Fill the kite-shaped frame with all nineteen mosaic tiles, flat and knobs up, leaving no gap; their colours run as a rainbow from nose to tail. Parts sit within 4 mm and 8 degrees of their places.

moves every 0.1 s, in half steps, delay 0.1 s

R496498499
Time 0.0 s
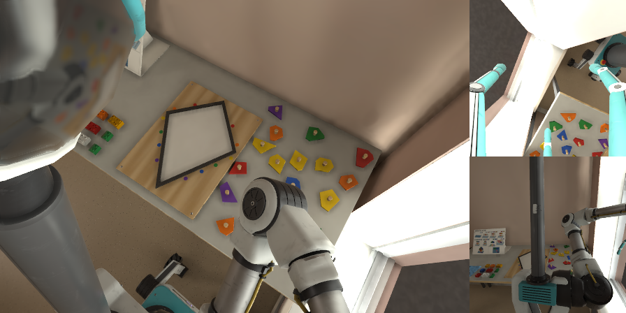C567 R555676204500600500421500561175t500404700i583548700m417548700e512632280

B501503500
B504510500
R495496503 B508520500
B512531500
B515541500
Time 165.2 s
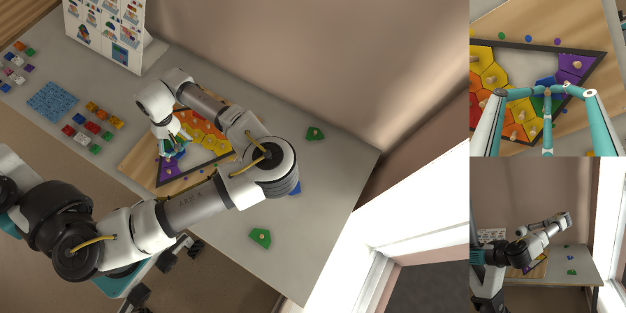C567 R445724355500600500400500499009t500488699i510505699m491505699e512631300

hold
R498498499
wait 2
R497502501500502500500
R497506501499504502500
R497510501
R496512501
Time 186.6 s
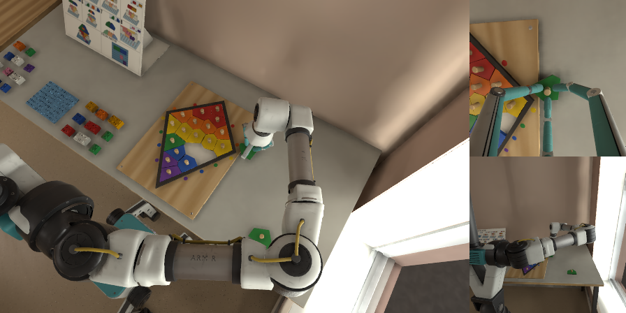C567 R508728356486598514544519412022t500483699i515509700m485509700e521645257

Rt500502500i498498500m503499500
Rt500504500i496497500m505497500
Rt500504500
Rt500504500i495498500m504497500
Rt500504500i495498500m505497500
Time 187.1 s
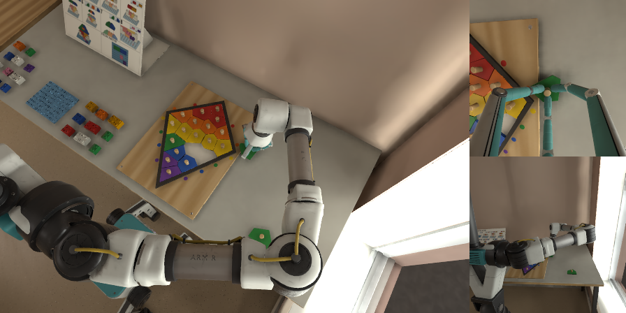C567 R508728356486598514544519412013t500486699i511506700m489506700e521645257

Rt500499500i495498500m501499500
Rt500503499i496497498m505497498
Rt500507497i491495495m510494495
R498494499t500507498i494496497m508496497
R498482499t500505498i495497498m506497497
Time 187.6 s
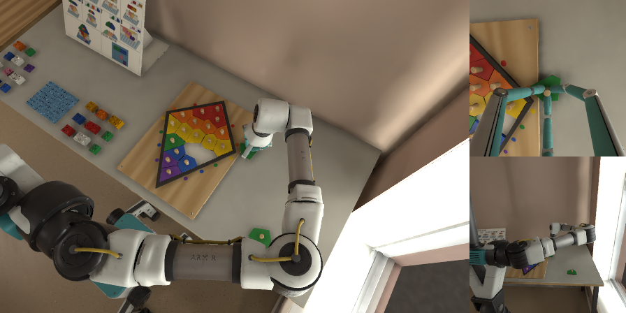C567 R508728356486598514544519412009t500488699i509505699m491505700e521645257

R496466501
R489450501
R477442501m506496498
R453446501497500497500i494496498
R429454504496500494500t500505499
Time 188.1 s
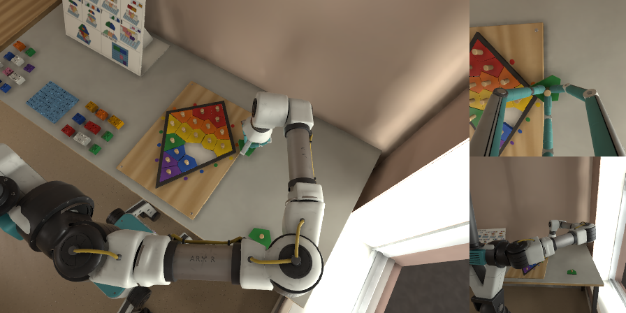C567 R505719356487598514544519412010t500488699i509505699m491506699e520642257

R405468506494500492500m507495498
R390478507494500492500e500476544
R382486507492500491500e499472554
R380492506492500491500
R380496506492500491500t500506498i493496497m507495497
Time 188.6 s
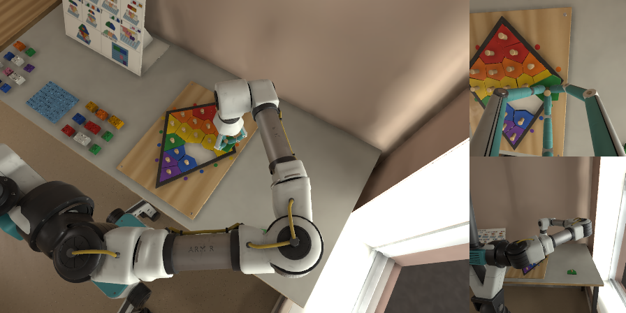C567 R483714357493599510545512411009t500488699i509505699m491505700e520636268

R380502506492500491500
R388508507492500491500
R401514505494500492500
R427524503m508495496e489498559
R453530501e492504537
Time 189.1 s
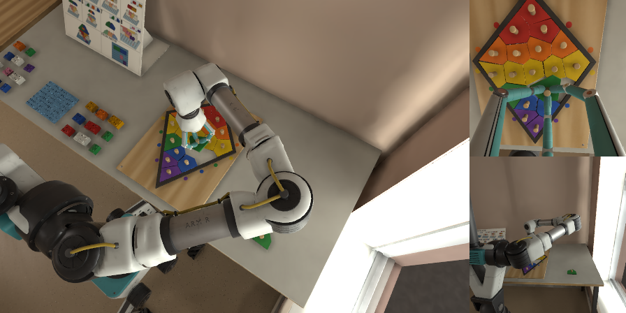C567 R462717358500600505546505411009t500488699i509505699m491505700e517633286

R477534501i493495497
R490530499500500500500t500507498
R494520498
hold
hold
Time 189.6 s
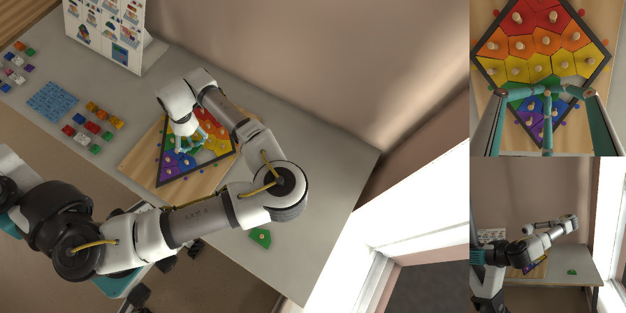C567 R459723358500600505545504411009t500488699i509505699m491505699e517635289

R498498499
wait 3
R498506499498500499500
R499512497498498499500
R499516497
R499516497
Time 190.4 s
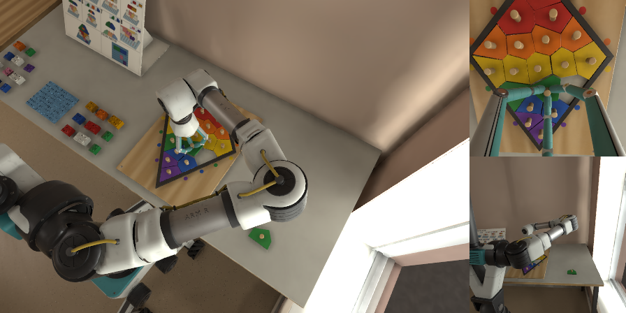C567 R459725358500600504546504411009t500488699i509505699m491505699e517636290

R496514499
R496512499
hold
hold
hold
